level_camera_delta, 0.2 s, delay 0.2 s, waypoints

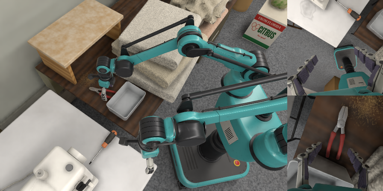R -136 1040 611, 0 100 0, 27 0 96, 88. L 60 781 191, 0 100 0, -18 0 98, 116. Camera 1791, 6 87 50, 100 -7 0

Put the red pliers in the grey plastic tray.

R500513500500500499500 L500500500
